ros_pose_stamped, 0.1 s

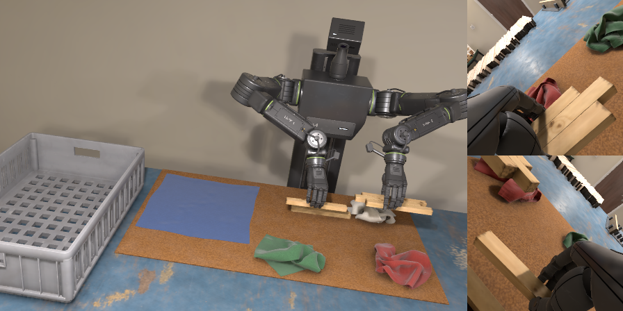R 558 -48 59, -1 0 -100, 98 21 0, 15, tips 12 25 105, 17 52 105, 3 51 105, -10 49 102, -23 48 92. L 595 147 124, 0 0 -100, -100 0 0, 56, tips 13 -7 105, 17 -77 108, 3 -74 106, -10 -74 102, -23 -75 92. Base. Camera 1921 -243 807, -91 -6 -41, -11 99 10
right_pose: {position: {x: 0.5579, y: -0.0482, z: 0.0591}, orientation: {x: -0.628, y: -0.778, z: 0.001, w: 0.003}}
right_gripper: {position: 0.0146}
right_thumb: {thumb_x: 0.0120, thumb_y: 0.0246, thumb_z: 0.1048}
right_index: {index_x: 0.0174, index_y: 0.0522, index_z: 0.1054}
right_middle: {middle_x: 0.0028, middle_y: 0.0514, middle_z: 0.1048}
right_ring: {ring_x: -0.0102, ring_y: 0.0494, ring_z: 0.1018}
right_little: {little_x: -0.0231, little_y: 0.0482, little_z: 0.0918}
left_pose: {position: {x: 0.5950, y: 0.1473, z: 0.1235}, orientation: {x: 0.707, y: -0.707, z: -0.002, w: 0.001}}
left_gripper: {position: 0.0557}
left_thumb: {thumb_x: 0.0129, thumb_y: -0.0069, thumb_z: 0.1050}
left_index: {index_x: 0.0172, index_y: -0.0766, index_z: 0.1076}
left_middle: {middle_x: 0.0034, middle_y: -0.0738, middle_z: 0.1056}
left_ring: {ring_x: -0.0104, ring_y: -0.0740, ring_z: 0.1023}
left_little: {little_x: -0.0233, little_y: -0.0747, little_z: 0.0915}
base: {forward: 0.0000, left: 0.0000, turn_left: 0.000}

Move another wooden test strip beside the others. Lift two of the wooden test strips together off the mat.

right_pose: {position: {x: 0.5582, y: -0.0343, z: 0.0504}, orientation: {x: -0.638, y: -0.770, z: 0.002, w: -0.001}}
right_gripper: {position: 0.0004}
right_thumb: {thumb_x: 0.0129, thumb_y: 0.0516, thumb_z: 0.0938}
right_index: {index_x: 0.0173, index_y: 0.0369, index_z: 0.0995}
right_middle: {middle_x: 0.0031, middle_y: 0.0471, middle_z: 0.1029}
right_ring: {ring_x: -0.0096, ring_y: 0.0430, ring_z: 0.1000}
right_little: {little_x: -0.0230, little_y: 0.0481, little_z: 0.0918}
left_pose: {position: {x: 0.5943, y: 0.1501, z: 0.1267}, orientation: {x: 0.707, y: -0.707, z: -0.003, w: 0.001}}
left_gripper: {position: 0.0401}
left_thumb: {thumb_x: 0.0126, thumb_y: -0.0310, thumb_z: 0.1018}
left_index: {index_x: 0.0164, index_y: -0.0724, index_z: 0.1083}
left_middle: {middle_x: 0.0041, middle_y: -0.0603, middle_z: 0.1034}
left_ring: {ring_x: -0.0104, ring_y: -0.0690, ring_z: 0.1021}
base: {forward: -0.0002, left: -0.0002, turn_left: 0.000}
